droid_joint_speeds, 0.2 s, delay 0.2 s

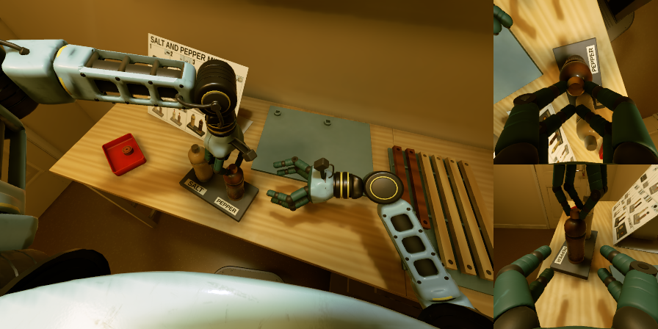R joints -8 32 -13 127 85 -66 33, 360 -39 158, 12 92 -38, 99 -13 0, 65, tips 19 -41 131, 19 41 131, -19 40 131, -19 -41 131. L joints 103 38 -105 118 -84 80 -140, 387 93 183, 0 0 -100, -78 62 0, 18, tips 18 17 131, 19 -17 131, -19 -8 128, -19 8 128. Torso joints 781. Base. Camera 122 9 607, 53 7 -84, 13 -99 0

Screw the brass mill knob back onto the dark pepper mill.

[0.00, 0.00, 0.00, 0.00, 0.00, 0.00, 0.00, 0.41, 0.000, 0.000, 0.000, 0.000, 0.000, 0.000, 0.000, 0.000, 0.000, 0.000, 0.000, 0.000, -0.02, -0.01, 0.01, -0.03, 0.02, 0.01, -0.09, 0.79, 0.000, 0.026, 0.006, 0.000, -0.033, 0.006, 0.000, -0.013, 0.000, 0.000, 0.013, 0.000, 0.000, 0.000, 0.000, 0.00]
